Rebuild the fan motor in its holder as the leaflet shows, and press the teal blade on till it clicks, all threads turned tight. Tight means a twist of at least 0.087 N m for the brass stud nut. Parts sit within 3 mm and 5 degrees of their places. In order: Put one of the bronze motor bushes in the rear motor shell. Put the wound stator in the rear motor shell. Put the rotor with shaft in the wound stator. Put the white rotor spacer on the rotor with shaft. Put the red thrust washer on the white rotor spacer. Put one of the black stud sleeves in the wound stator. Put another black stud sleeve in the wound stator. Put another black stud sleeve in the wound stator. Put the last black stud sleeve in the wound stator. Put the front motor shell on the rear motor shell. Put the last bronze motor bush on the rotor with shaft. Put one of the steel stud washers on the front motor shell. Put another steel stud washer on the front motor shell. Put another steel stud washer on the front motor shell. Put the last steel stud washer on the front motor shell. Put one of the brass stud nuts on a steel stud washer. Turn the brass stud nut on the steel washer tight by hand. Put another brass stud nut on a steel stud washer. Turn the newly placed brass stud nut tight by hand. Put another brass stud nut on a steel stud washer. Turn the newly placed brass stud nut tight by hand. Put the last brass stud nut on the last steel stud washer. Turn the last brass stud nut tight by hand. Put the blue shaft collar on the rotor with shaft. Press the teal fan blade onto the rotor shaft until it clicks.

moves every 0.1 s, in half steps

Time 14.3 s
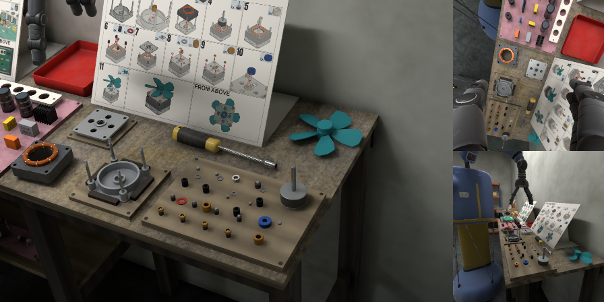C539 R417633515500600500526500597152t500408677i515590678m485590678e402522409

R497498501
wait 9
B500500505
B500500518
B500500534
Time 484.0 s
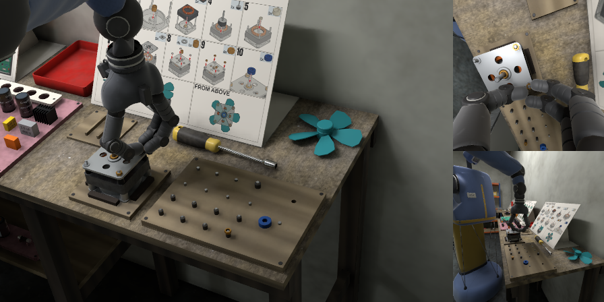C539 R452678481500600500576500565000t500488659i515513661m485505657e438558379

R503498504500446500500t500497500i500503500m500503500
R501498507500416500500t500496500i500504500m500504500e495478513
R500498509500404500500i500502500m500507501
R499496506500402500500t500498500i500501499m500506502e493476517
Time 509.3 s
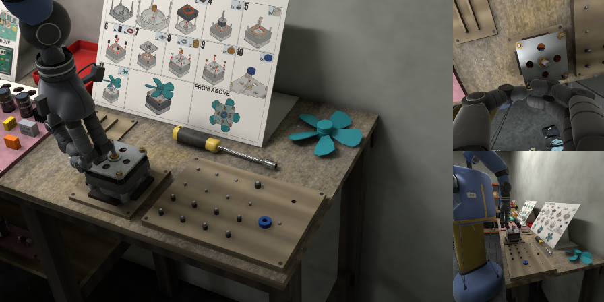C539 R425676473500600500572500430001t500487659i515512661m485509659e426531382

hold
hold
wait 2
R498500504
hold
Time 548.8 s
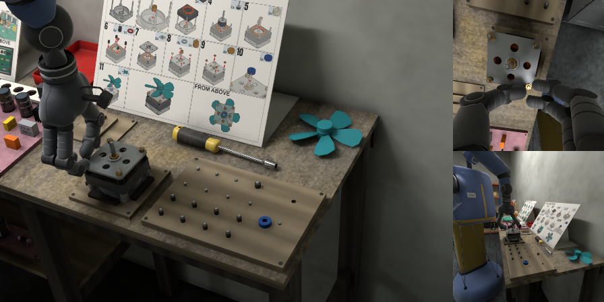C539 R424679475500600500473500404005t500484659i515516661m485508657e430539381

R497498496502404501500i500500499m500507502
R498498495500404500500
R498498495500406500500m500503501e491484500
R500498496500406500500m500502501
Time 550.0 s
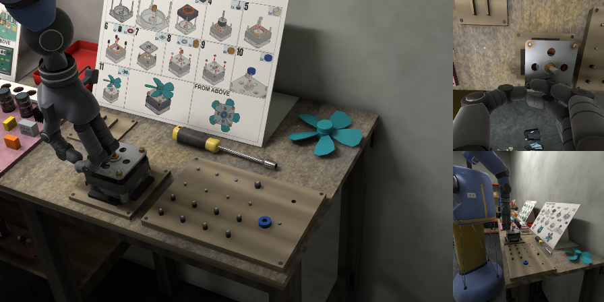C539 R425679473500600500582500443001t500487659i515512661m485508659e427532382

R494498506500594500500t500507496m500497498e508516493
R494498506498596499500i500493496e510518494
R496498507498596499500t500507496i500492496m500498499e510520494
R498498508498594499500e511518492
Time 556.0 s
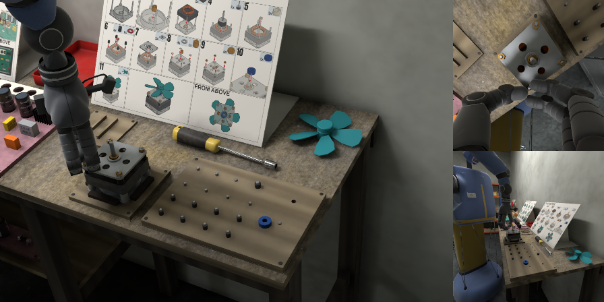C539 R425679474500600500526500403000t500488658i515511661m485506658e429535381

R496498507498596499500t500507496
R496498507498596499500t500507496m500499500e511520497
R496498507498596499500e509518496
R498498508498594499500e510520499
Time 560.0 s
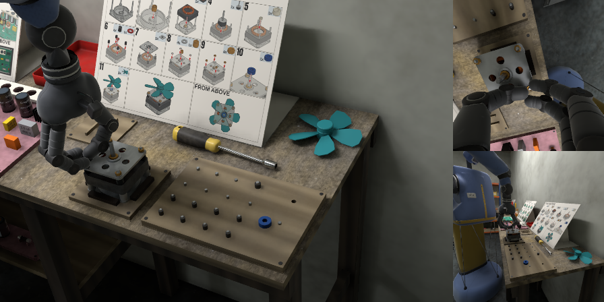C539 R426679476499600500424500435000t500489658i515509660m485504657e432542380

R494498503500496500500t500499500i500502499m500507502
R490498501500452500500t500495501i500505500m500511503e495488504
R491496500500420500500t500495501i500506500e492482507
R491496500500406500500t500496501i500506501e493484505
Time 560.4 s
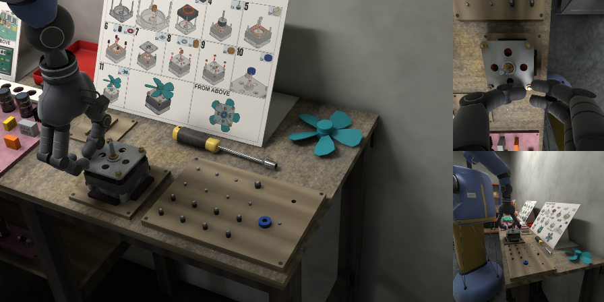C539 R425679475500600500455500411007t500484659i515514660m485514660e431540381

R495498497500402500500e493486501
R497498496500402500500i500501500m500501500
R498498495502404501500e491486495
R498498495502404501500
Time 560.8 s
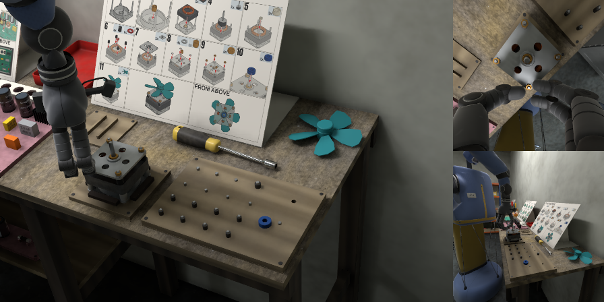C539 R424679474500600500526500403010t500483659i515516660m485515660e429536382

R500496496500406500500
R500498496500406500500e493486501
R502498496500406500500t500505500i500496500m500496500
R502498496500414500500t500506500i500495500m500495500
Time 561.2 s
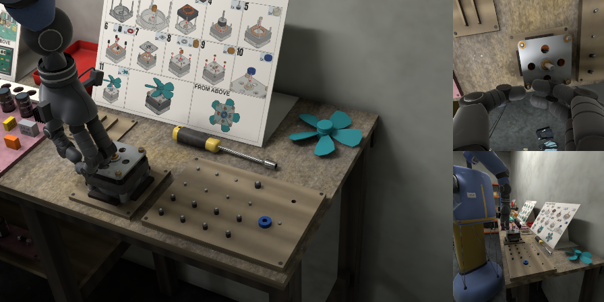C539 R425679473500600500577500437008t500484659i515515660m485514660e427533383

R503496499500428500500m500495500e495490497
Rt500500499i500495500m500495500
R500498500500504500500i500495500m500496500
R496500503500548500500t500503497i500499499m500499499
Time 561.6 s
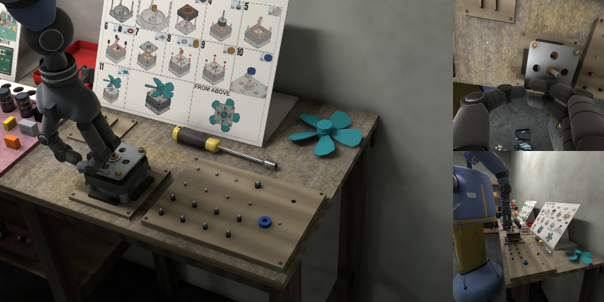C539 R425679473500600500590500457002t500485660i515510661m485508660e426531383

R493500505500580500500t500506497i500498498m500499498e508516493
R493498505500594500500t500508496i500497497m500498498e507516495
R494496506498596499500i500496497e509516491
R494498506498596499500t500507496i500495496m500497498e511520492
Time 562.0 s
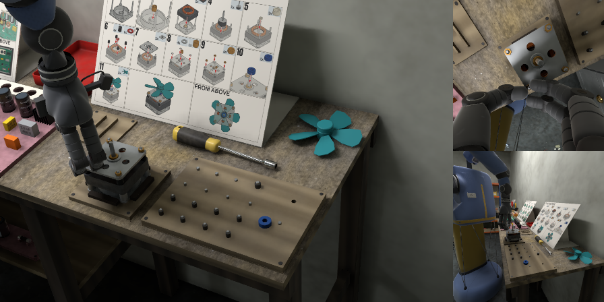C539 R425679474500600500550500413000t500487659i515511660m485507658e428534382

R495498504498596499500t500507496i500495497e511520492
R495498504498594499500t500508496i500494497m500498499
R495496504498596499500e510520494
R497496505500596500500m500499500
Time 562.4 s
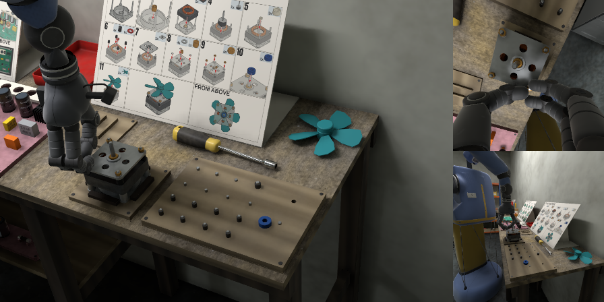C539 R425679475500600500481500402000t500489659i515509660m485504657e430538381

R495496504500594500500e507520495
R495496504498586499500t500507496i500495498m500498500
R494496506498572499500i500496498
R496498503t500504497i500501500m500501501
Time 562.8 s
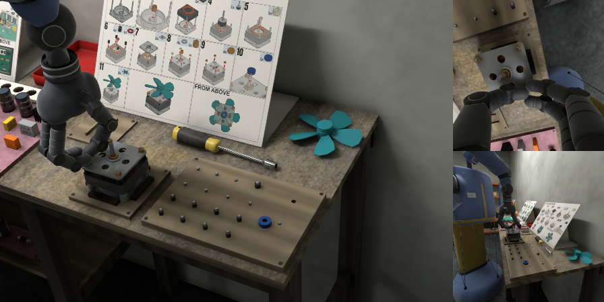C539 R425679476500600500424500434000t500489659i515505658m485504657e432542380

R496498500500496500500t500498499i500507502m500507502
R494498499500454500500t500494500i500510503m500511503e495490502
R493498496500424500500t500494500i500509502m500510502
R495498497501410498500t500495500
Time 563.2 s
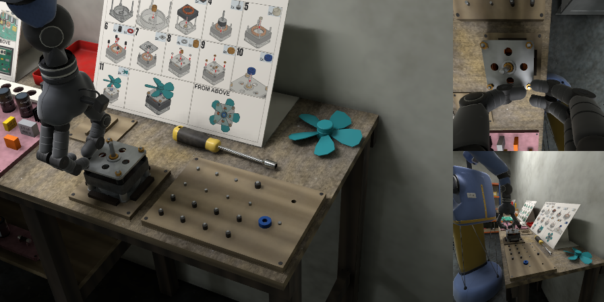C539 R424679475500600500455500411007t500484659i515514660m485514660e431540381

R496498495500408500500t500498500i500504501e494486499
R497498496500408500500i500501500
R496498498500416500500e493486501
R496498498500448500500
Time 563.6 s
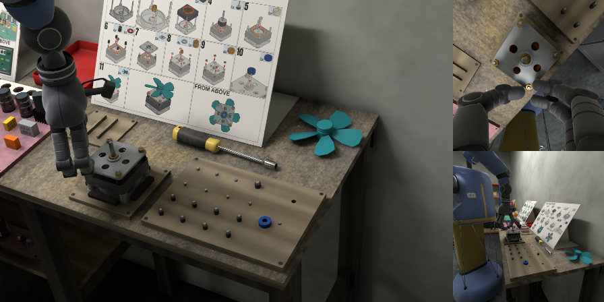C539 R424679474500600500517500401010t500483659i515516660m485515660e429537382

R498496499500480500500
R499498502
hold
R499498502500502500500
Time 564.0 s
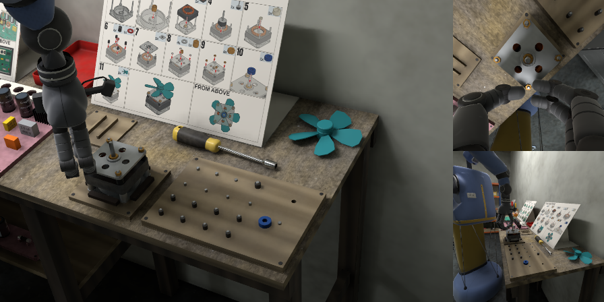C539 R424679474500600500521500402010t500483659i515516660m485515660e429536382

hold
R499498502500490500500
R503498504500468500500
R509498505500454500500
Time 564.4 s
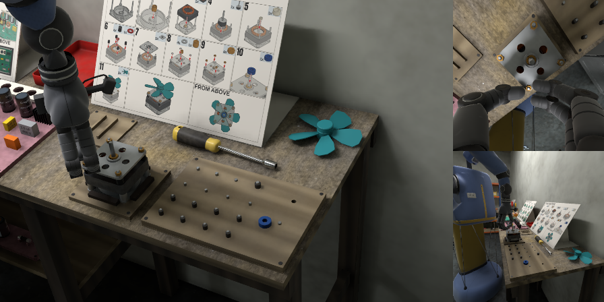C539 R425679474500600500535500406010t500483659i515516660m485515660e429536382

R510496507500450500500e497492505
R507496508500448500500e497490510
R507498508500448500500e499492511
R505500507500460500500t500505500i500495500m500495500
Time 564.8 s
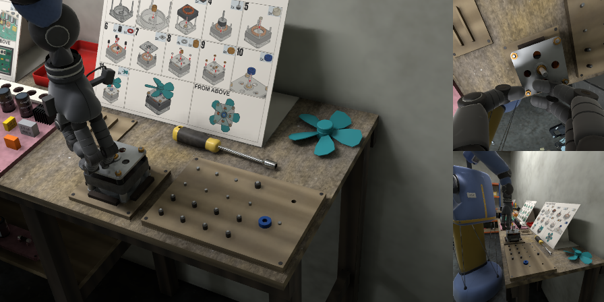C539 R427679476500600500567500426010t500483659i515515660m485515660e428534384

hold
R498496504500496500500t500505500i500495500m500495500
R497496501t500504500i500495500m500495500
Rt500502498i500498499m500497498
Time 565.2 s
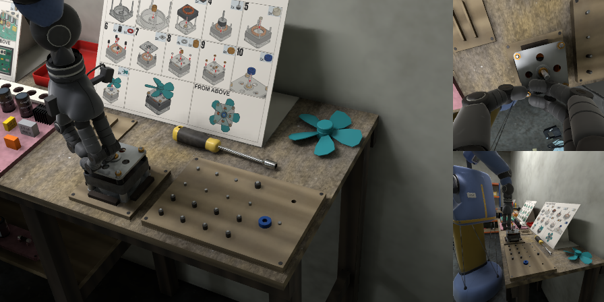C539 R428679476500600500570500429001t500487660i515509660m485512662e428533385

Rt500508494i500494496m500492495
Rt500514489i500490493m500487491
Rt500516488i500489493m500485490
R497498501500512500500t500518488i500491495m500483490
